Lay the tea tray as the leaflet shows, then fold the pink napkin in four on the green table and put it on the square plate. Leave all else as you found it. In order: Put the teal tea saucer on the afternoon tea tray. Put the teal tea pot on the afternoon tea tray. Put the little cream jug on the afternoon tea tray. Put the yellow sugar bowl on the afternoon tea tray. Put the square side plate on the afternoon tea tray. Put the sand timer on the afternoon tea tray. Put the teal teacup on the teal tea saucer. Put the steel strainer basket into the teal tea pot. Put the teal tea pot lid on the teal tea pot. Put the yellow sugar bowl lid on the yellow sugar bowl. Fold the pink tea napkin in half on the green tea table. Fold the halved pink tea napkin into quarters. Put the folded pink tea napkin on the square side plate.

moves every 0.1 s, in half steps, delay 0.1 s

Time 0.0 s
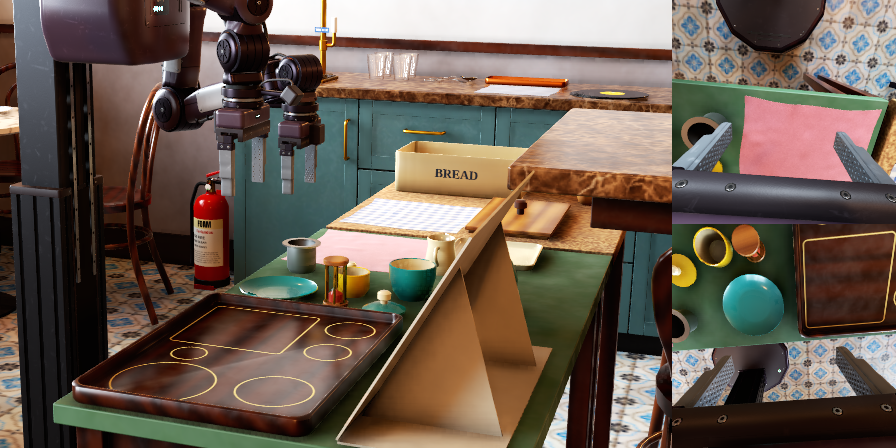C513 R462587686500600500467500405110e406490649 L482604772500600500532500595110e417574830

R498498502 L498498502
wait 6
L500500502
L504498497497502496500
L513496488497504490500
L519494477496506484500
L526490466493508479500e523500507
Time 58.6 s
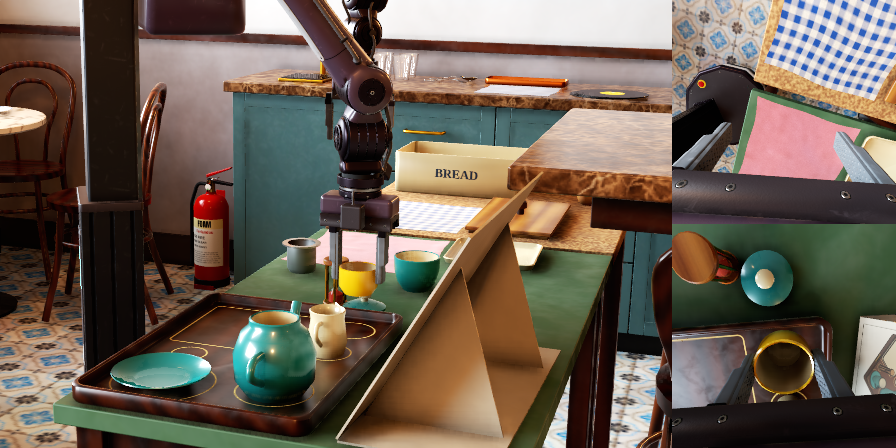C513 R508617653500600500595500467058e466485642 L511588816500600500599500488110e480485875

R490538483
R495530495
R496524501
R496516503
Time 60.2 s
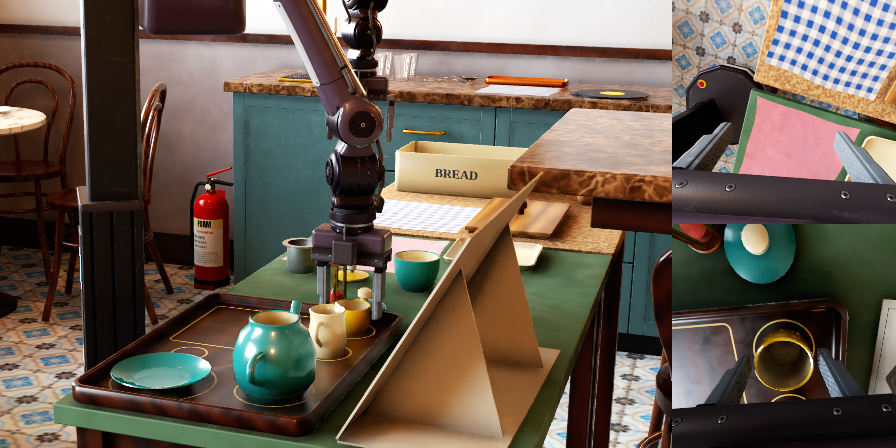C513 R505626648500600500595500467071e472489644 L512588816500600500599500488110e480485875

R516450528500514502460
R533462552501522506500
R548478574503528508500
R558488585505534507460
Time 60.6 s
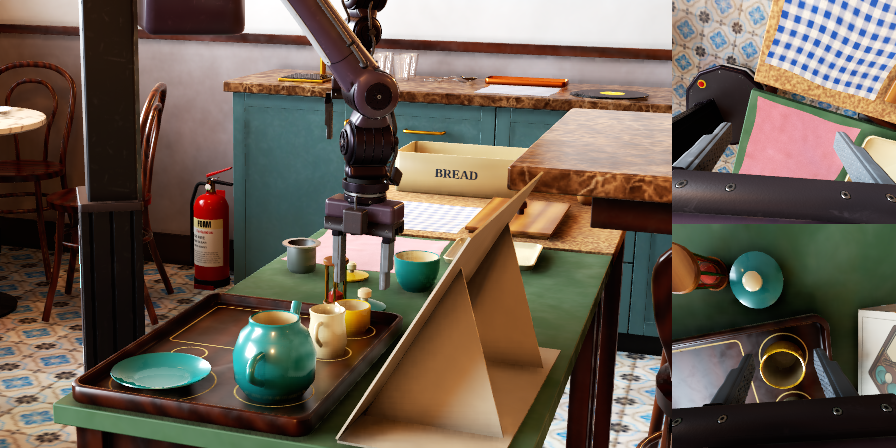C513 R511617656497600501589503455056e469486643 L511587816500600500599500488110e480485874

R558492587505538507467
R556494587505542507500
R556494587505544507500
R556494587507544507500
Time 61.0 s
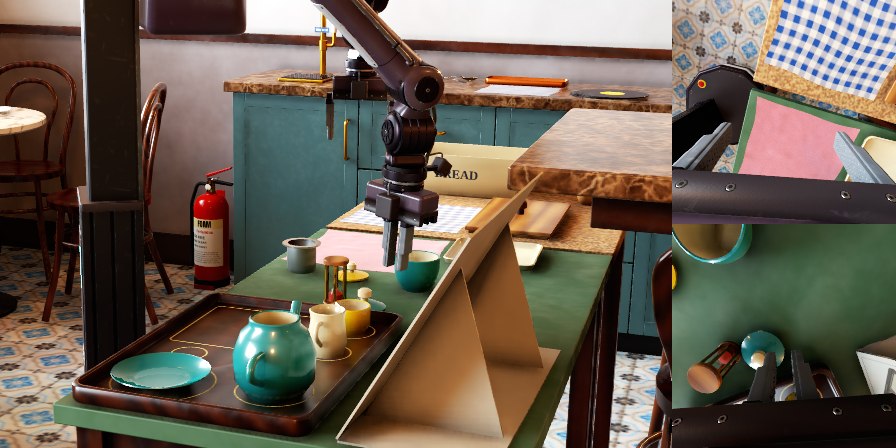C513 R525615675493600507571510431016e480493646 L512588816500600500599500488110e480485874

R558494589509546507500
R558496589509546505500e558526539
R556500589509546505500e552524539
R556502589511548505500e546528540
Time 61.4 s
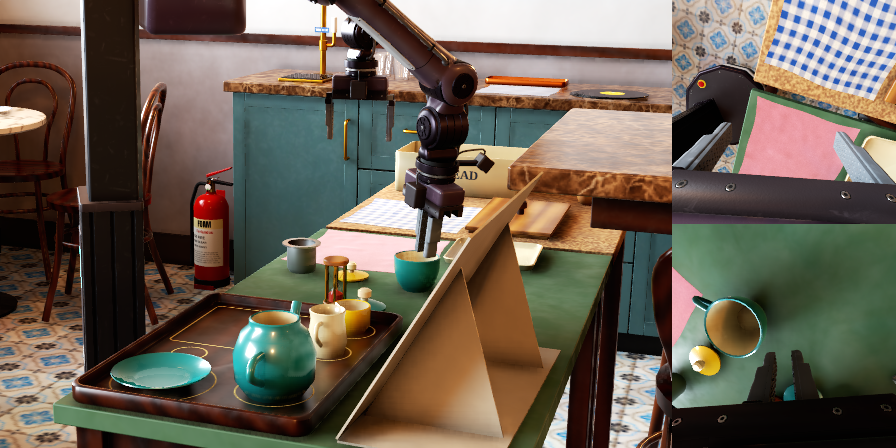C513 R538615695492598516543518411016e492499654 L512588816500600500599500488110e480485874

R556506589510548503500e544528542
R556510589510544501500e540532545
R554514590510542501500e535538548
R554518590510542499500e535536552
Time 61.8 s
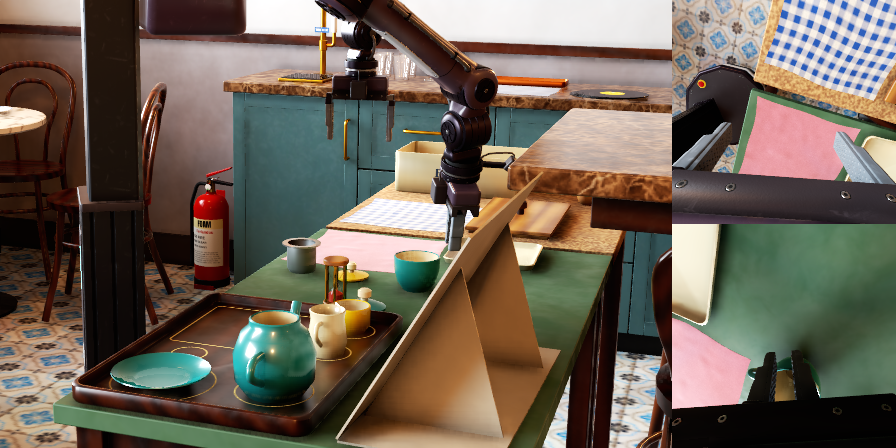C513 R552617715497597526509526404016e501505662 L511588816500600500599500488110e480485874

R554520588508540499500e534538558
R552522586508534499500e531540562
R547522582508530497500
R537516564504522497500
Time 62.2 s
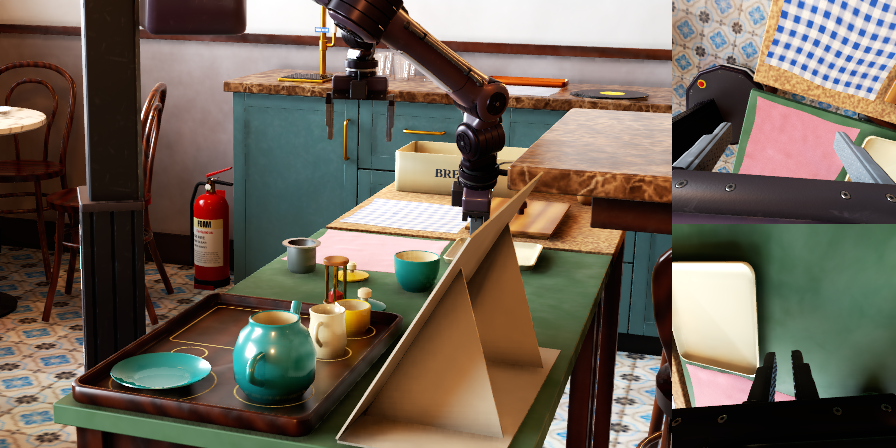C513 R564622734506595532481532407016e508513675 L512588816500600500599500488110e480485874

R524510543502514498500
R511502523502506498500
hold
hold
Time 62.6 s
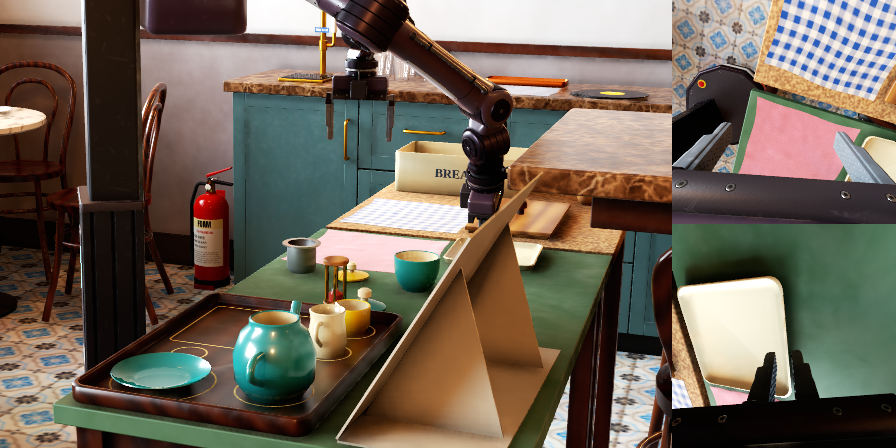C513 R569625742509594533473534410016e511518683 L511588817500600500599500488110e480485874

hold
hold
hold
R499514506
R500530512
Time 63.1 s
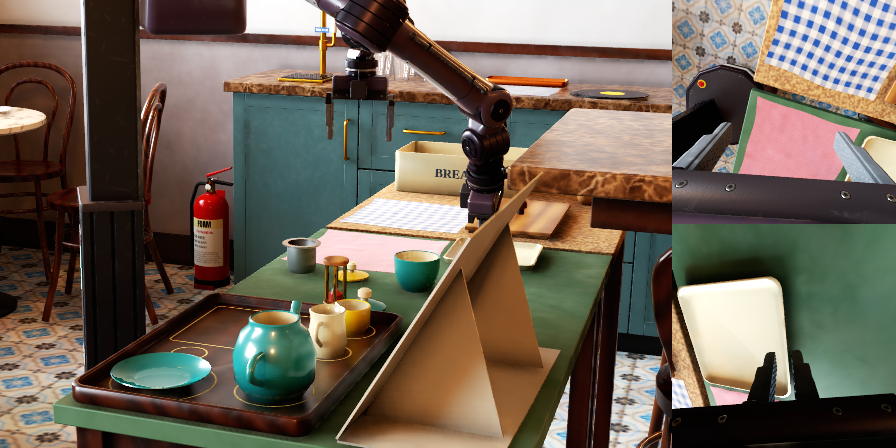C513 R569625742510594533473534410016e511518683 L512588816500600500599500488110e480485874

R500532514
R502528512
R499522508
R497516506500502498484
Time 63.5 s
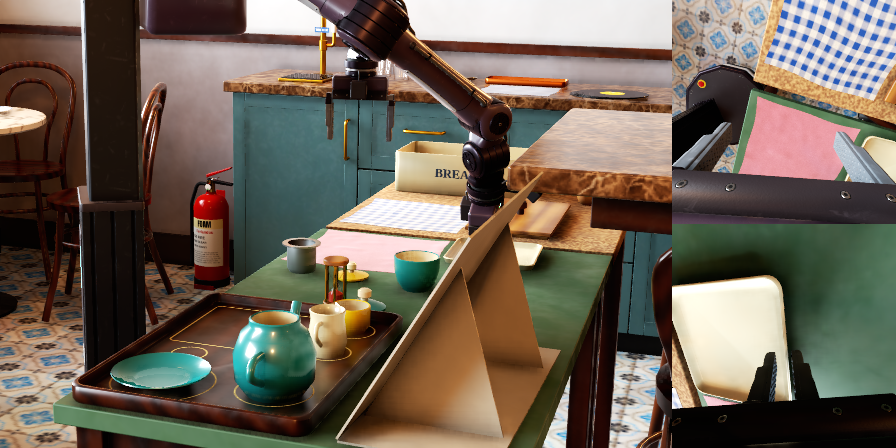C513 R570632745509594533473534410016e512522689 L512588816500600500599500488110e480485874

R498508502
R498500498500500500500
R497500496
hold
